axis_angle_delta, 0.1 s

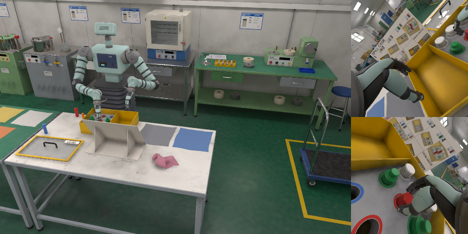R 461 66 85, 0 0 -100, 93 36 0, 40, tips 13 13 105, 18 65 105, 4 66 106. L 389 309 198, 0 0 -100, -100 -5 -1, 60, tips 13 -3 105, 17 -76 105, 3 -76 105. Base. Camera 2229 1109 1232, -85 -18 -50, -22 98 1

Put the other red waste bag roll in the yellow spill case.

right position: 0.0 0.0 1.0; gripper: 4.0; thumb: 0.0 0.0 0.0; index: 0.0 0.0 0.0; middle: 0.0 0.0 0.0
left position: 0.0 0.0 0.0; gripper: 6.0; thumb: 0.0 0.0 0.0; index: 0.0 0.1 0.1; middle: 0.0 0.0 0.0
base: 0.0 0.0 0.0
